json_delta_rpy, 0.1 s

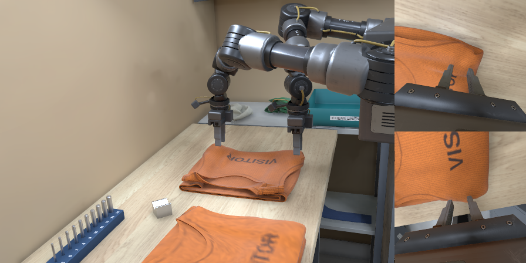R 348 13 977, 0 0 -100, 20 -98 0, 33. L 622 37 978, 5 1 -100, 20 -98 0, 33. Base. Camera -75 1183 1470, 54 -78 -32, -84 -54 -8

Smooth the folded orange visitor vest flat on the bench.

{"right": {"position": {"x": 5.5, "y": -7.3, "z": 0.1}, "grip": 0.25}, "left": {"position": {"x": 7.2, "y": -0.2, "z": 0.0}, "grip": 0.26}}
